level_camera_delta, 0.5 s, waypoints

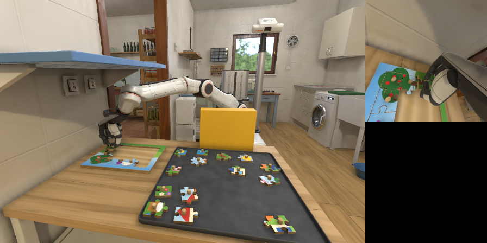R -351 344 814, -3 100 2, -84 -4 54, 0, tips 24 52 154, 26 79 156, 9 64 89, -14 60 79, -31 59 72. Base. Camera 377, 0 26 97, 100 1 0

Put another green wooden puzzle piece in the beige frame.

R501507499500500501500t501506498i501494497m500499501r500500500l501500501 B500500500
